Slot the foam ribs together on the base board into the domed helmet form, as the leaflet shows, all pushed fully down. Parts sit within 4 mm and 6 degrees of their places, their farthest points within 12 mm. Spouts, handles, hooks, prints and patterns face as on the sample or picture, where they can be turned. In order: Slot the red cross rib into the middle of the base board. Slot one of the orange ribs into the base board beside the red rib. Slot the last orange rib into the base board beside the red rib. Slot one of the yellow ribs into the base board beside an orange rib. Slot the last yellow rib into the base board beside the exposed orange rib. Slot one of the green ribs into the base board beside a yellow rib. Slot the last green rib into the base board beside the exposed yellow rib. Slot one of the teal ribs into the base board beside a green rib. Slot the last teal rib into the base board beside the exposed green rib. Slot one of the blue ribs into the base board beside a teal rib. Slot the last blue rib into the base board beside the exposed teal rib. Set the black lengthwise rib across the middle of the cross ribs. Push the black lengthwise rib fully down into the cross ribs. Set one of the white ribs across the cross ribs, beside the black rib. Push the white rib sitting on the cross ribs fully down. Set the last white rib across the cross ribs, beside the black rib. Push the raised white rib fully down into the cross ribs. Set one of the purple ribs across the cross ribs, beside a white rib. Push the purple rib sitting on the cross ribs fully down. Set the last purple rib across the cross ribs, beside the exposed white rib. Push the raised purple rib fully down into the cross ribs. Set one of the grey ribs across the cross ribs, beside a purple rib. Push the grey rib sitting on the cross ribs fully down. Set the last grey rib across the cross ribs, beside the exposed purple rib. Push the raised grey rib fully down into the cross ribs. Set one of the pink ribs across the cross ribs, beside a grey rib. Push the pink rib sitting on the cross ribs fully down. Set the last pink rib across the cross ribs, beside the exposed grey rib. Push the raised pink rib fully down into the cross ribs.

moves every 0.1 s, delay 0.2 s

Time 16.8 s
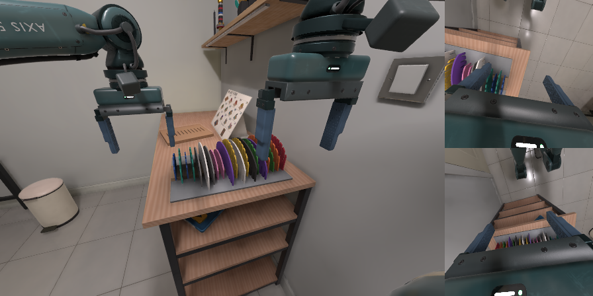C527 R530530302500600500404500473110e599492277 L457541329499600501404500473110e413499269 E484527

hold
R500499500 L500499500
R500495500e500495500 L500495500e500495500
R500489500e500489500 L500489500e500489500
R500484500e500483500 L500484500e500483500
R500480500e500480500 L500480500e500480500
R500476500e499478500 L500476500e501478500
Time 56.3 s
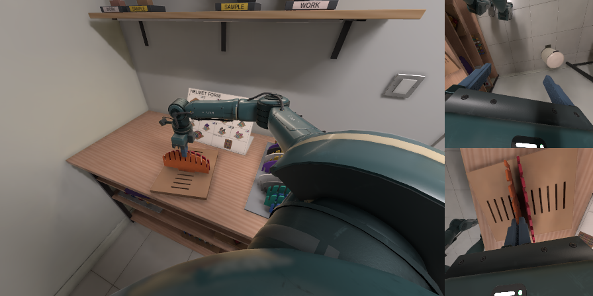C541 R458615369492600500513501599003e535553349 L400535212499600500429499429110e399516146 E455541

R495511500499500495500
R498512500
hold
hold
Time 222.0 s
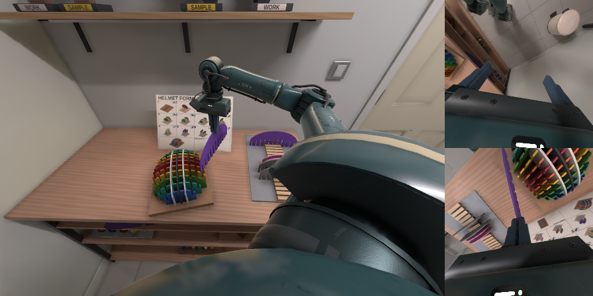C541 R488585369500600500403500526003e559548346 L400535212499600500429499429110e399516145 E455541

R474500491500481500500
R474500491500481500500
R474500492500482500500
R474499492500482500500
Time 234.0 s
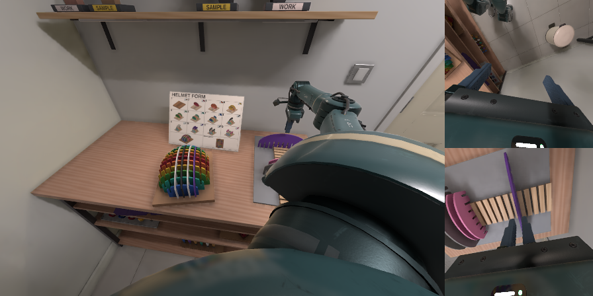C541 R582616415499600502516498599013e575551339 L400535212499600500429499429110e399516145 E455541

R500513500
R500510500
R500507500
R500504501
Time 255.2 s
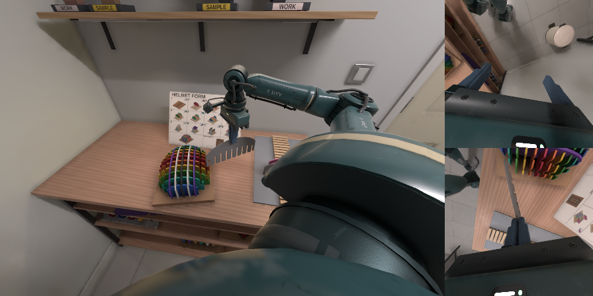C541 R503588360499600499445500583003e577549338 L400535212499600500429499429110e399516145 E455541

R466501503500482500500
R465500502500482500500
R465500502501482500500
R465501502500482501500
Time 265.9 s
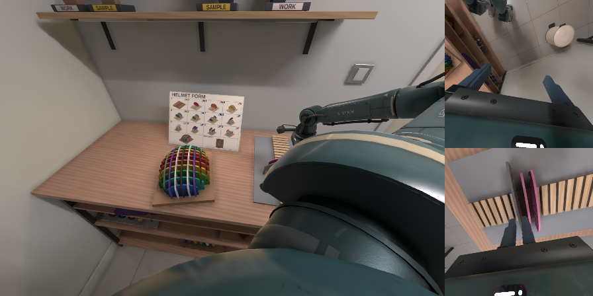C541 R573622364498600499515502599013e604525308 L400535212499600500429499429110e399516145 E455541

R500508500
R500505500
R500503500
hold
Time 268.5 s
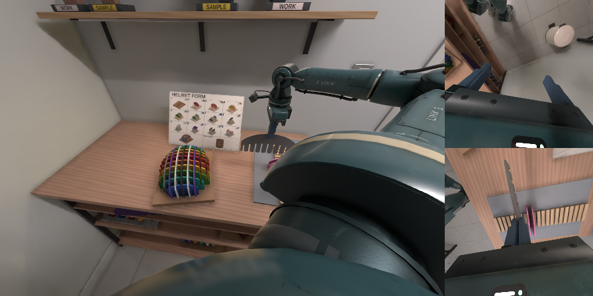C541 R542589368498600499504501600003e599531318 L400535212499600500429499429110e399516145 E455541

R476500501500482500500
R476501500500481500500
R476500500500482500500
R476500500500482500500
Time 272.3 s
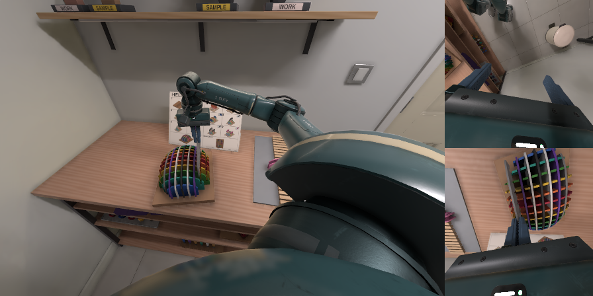C541 R474596368500600500401500490003e546557348 L400535212499600500429500429110e399516145 E455541

R501522500
R500524500
R500525501
R500525500
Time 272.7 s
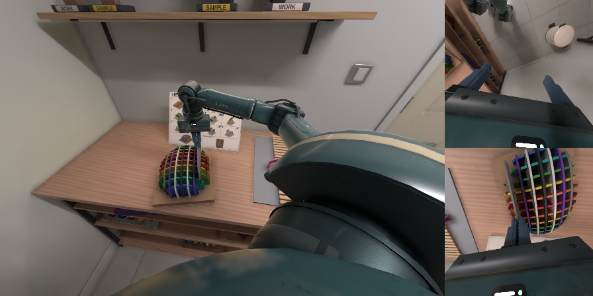C541 R474603368500600500401500490003e547559347 L400535212499600500429500429110e399516145 E455541

R500524500
R500521500
R500518500
R500512500
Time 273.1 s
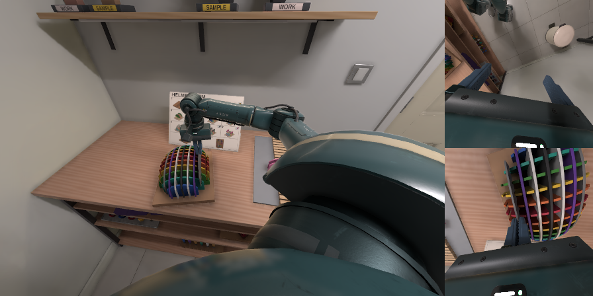C541 R474613368500600500401500490003e547562346 L400535212499600500429500429110e399516145 E455541

hold
hold
hold
R500501500500500500510
hold
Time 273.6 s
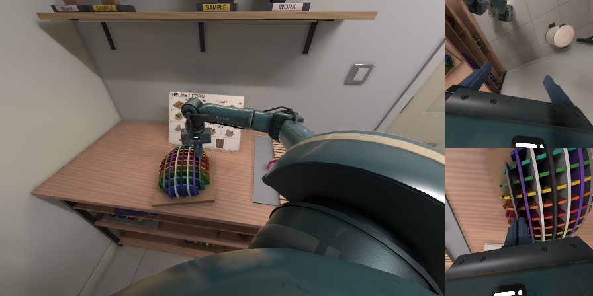C541 R474614368500600500401500490003e547563346 L400535212499600500429500429110e399516145 E455541

hold
hold
R499495500
R499488500
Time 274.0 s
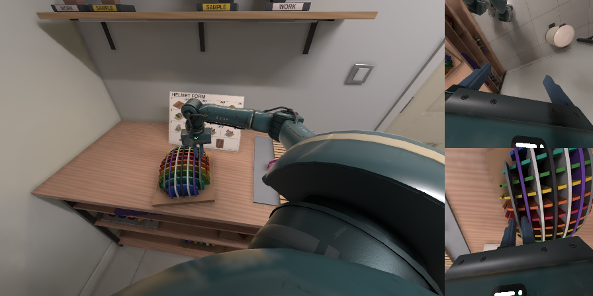C541 R474615368500600500401500490013e547563346 L400535212499600500429499429110e399516145 E455541

R503486500
R511490501
R512498502
R506507501499499500500
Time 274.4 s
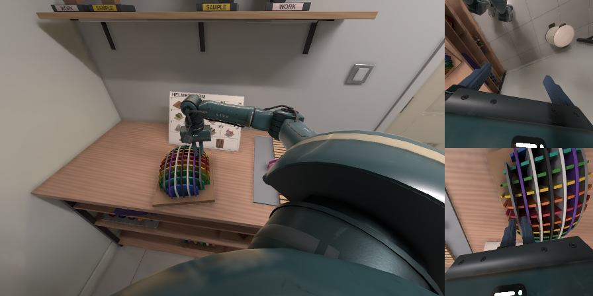C541 R475611368500600501401500490013e549561346 L400535212499600500429500429110e399516145 E455541

R502513500
R501515500
R501516500
R501518500
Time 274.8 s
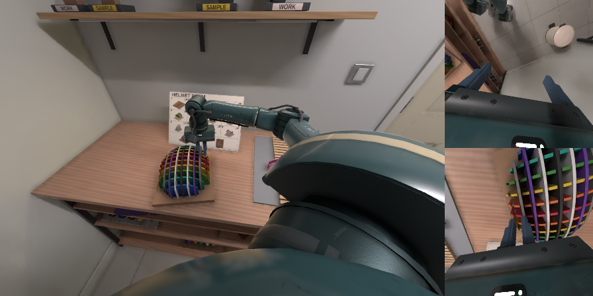C541 R478613368499600500401499489013e551562345 L400535212499600500429500429110e399516145 E455541

R501515500
hold
R501506499500500499500
hold
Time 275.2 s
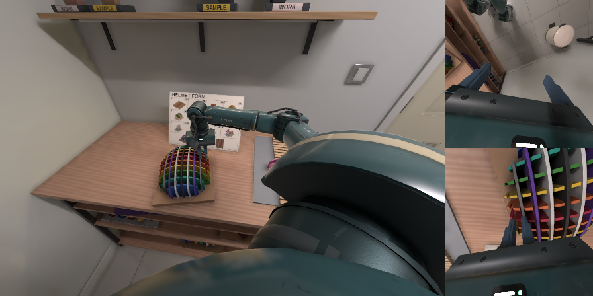C541 R478618369499600500401499489013e551564345 L400535212499600500429500429110e399516145 E455541

hold
R500497500
R501488500
R505475500
R512469500500502500500
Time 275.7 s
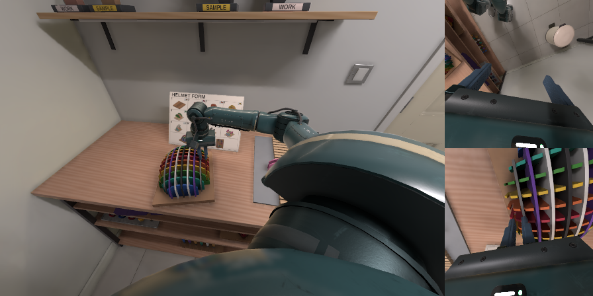C541 R478617368500600500401499489013e551563345 L400535212499600500429499429110e399516145 E455541

R521477500500508500500
R528490500500514500500
R532499500500518500500
R532500501500519500500
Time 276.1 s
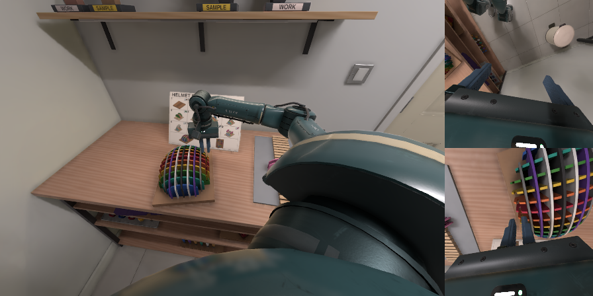C541 R485607368500600500400500497013e559559345 L400535212499600500429500429110e399516145 E455541

R532500500499519500500
R532500500499519500500
R533500500500519500500
R533499501500519500500
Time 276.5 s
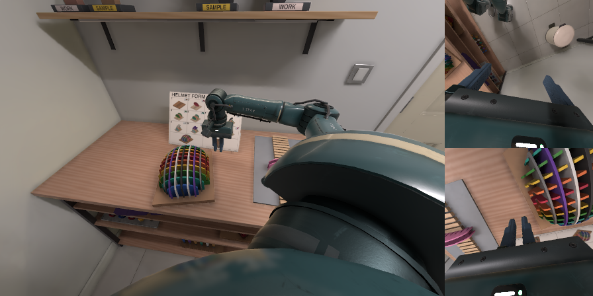C541 R499607368499600499403500524013e571555341 L400535212499600500429500429110e399516145 E455541

R532499500500519500500
R532500500500519500500
R532500500500519500500
R533500500500519500500
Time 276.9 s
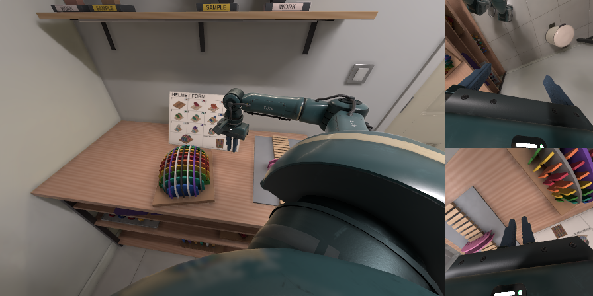C541 R512607369499600500414499551013e582548335 L400535212499600500429500429110e399516145 E455541

R533500501500519500500
R532500501499518500500
R533500500500518500500
R533500500500519500500
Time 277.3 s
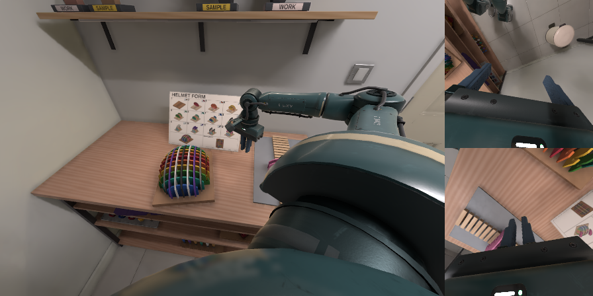C541 R526607369499600499432500573013e591540328 L400535212499600500429500429110e399516145 E455541

R532499500500519500500
R533499501500519500500
R532500500500518500500
R532500500500519500500
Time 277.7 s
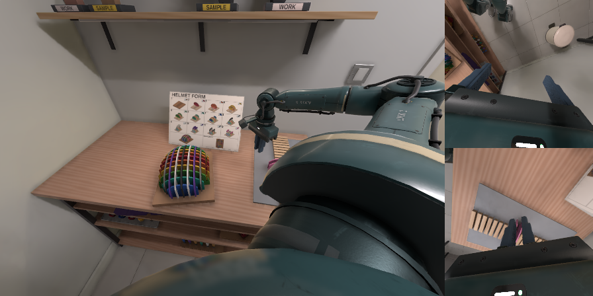C541 R542607369499600499458500591013e597532321 L400535212499600500429500429110e399516145 E455541

R533500500500519500500
R533500500500519500500
R533499500500519500500e508492485
R532500500500518500500e507493486
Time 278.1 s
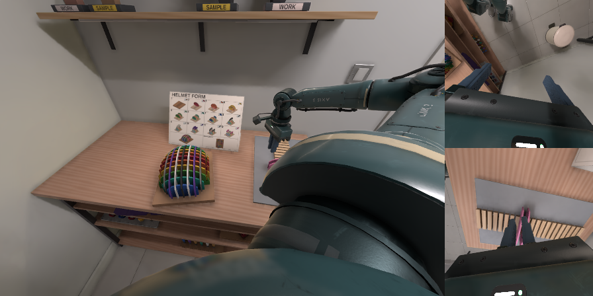C541 R554608369498600499481500598013e601526314 L400535212499600500429500429110e399516145 E455541

R532500500500518500500
R532503500500518500500
R527514500499512500500
R521526500500505500500
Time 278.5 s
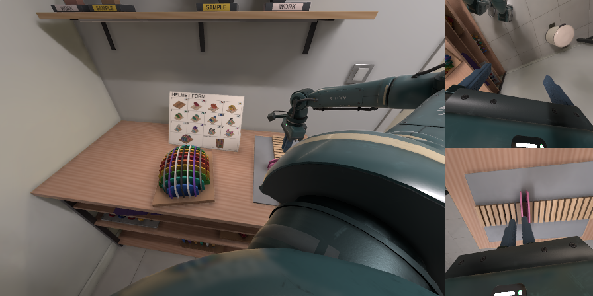C541 R567608369498600499508501600013e603522309 L400535212499600500429500429110e399516145 E455541

R511530500500501499500
R504527500
R500518500
R500509500
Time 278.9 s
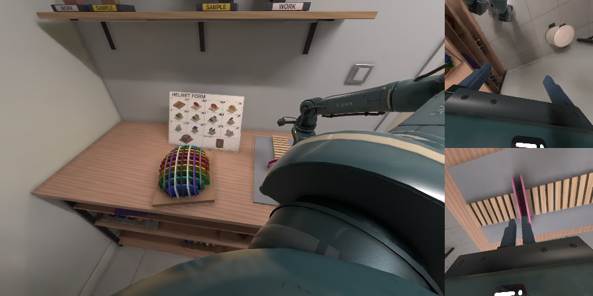C541 R575618369498600499517502599013e602524311 L400535212499600500429499429110e399516145 E455541

R500504500
R500502500
hold
hold
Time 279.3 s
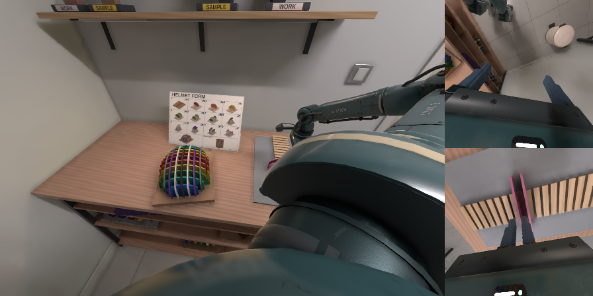C541 R575622369498600499517501599013e602525312 L400535212499600500429500429110e399516145 E455541

R499503500
R499507500
R500510500
R500511500
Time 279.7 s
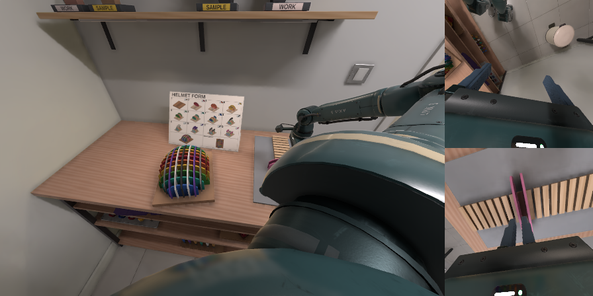C541 R574624369498600499516501599013e601526313 L400535212499600500429500429110e399516145 E455541

R500511500
R500510500
R500507500
R500505500
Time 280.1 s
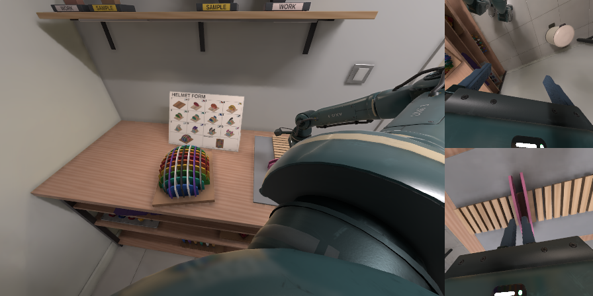C541 R574628369498600499517501599013e600528315 L400535212499600500429499429110e399516145 E455541

R500503500
R500502500
hold
R500500500500500500487
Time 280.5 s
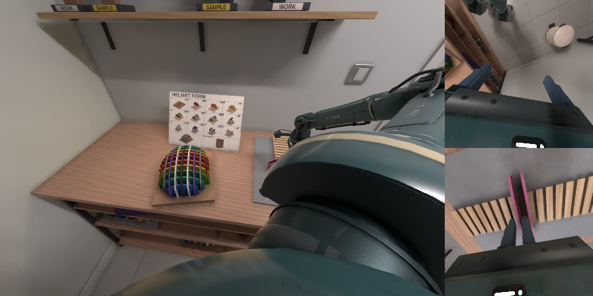C541 R574630369498600499517501599013e600528316 L400535212499600500429499429110e399516145 E455541

hold
hold
hold
hold
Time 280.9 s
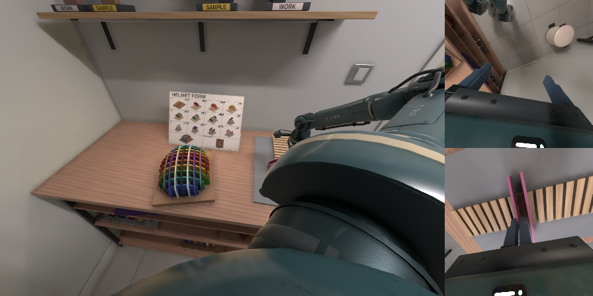C541 R574630370498600499517501599003e600528316 L400535212499600500429499429110e399516145 E455541

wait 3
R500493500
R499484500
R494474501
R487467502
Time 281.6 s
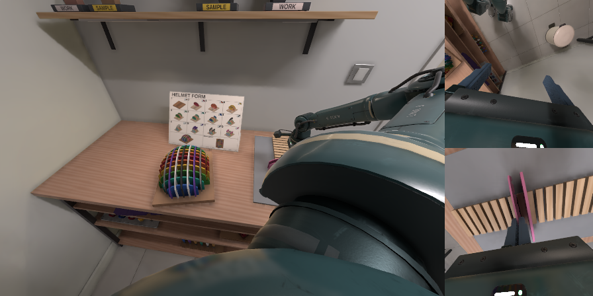C541 R574628369498600499517501599003e601527314 L400535212499600500429499429110e399516145 E455541

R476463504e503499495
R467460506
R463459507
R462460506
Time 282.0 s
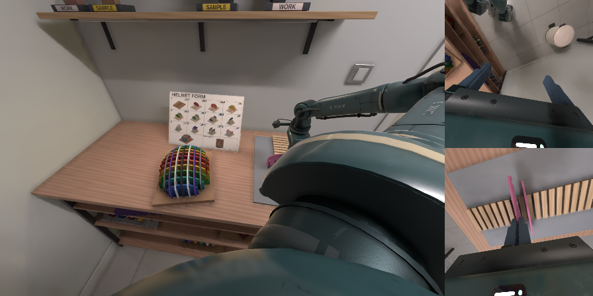C541 R565611371498600499516501599004e602525312 L400535212499600500429499429110e399516145 E455541

R459464505
R457472503500499501500
R458483501500493501500
R460491499500486500500
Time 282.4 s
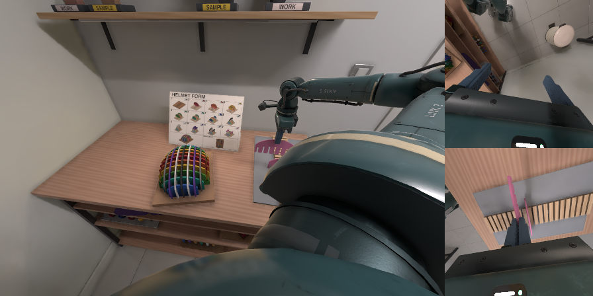C541 R551597373499600499516501599003e599529318 L400535212499600500429499429110e399516145 E455541

R460497498500482500500
R460500498500481500500
R460501497500481500500
R461501496500481500500
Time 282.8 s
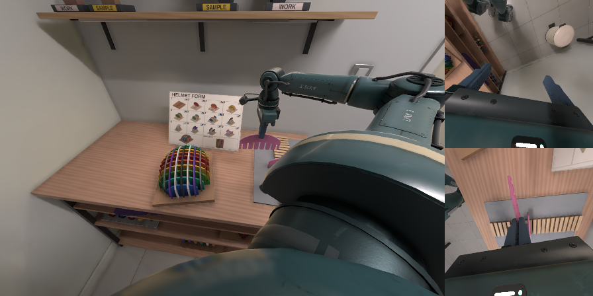C541 R534593372499600499495501600003e592538327 L400535212499600500429499429110e399516145 E455541

R461501496500481500500
R461501497500482501500
R460501497500481501500
R460501497500481500500e467516518
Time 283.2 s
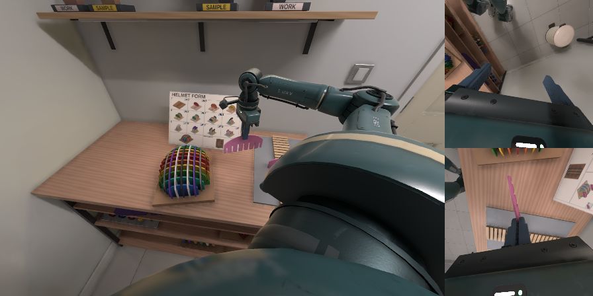C541 R517593371499600499468500595003e582548335 L400535212499600500429499429110e399516145 E455541

R461500497500481500500e466514516
R461500497500482500500e465514514
R461501496500481500500e465513512
R461501497500481500500e464509511
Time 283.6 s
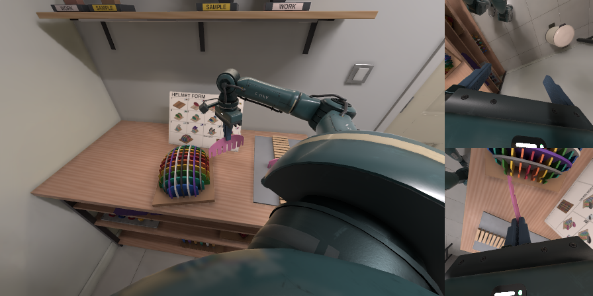C541 R500593369499600499442500582003e567555342 L400535212499600500429499429110e399516145 E455541

R461500497500481500500
R461500497501482500500e465501508
R461501496501481500500e465496507
R461500497500481501500
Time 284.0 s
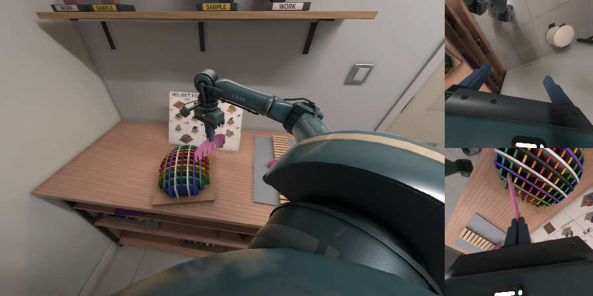C541 R483593368499600499422500563003e552557346 L400535212499600500429499429110e399516145 E455541

R461500497500481501500
R461500497500481500500
R460501497501481500500
R460500497501482500500
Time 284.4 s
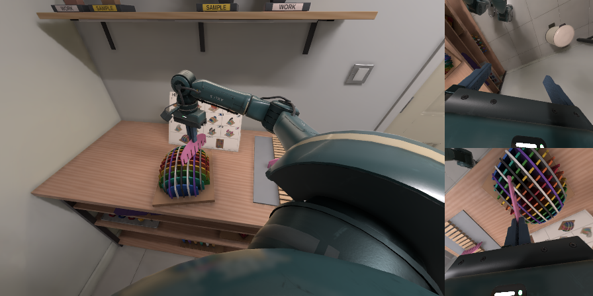C541 R467593366499600499408500538003e536557348 L400535212499600500429499429110e399516145 E455541

R461500497500482500500
R462500497500481500500
R462500497500481501500
R462502497501482501500
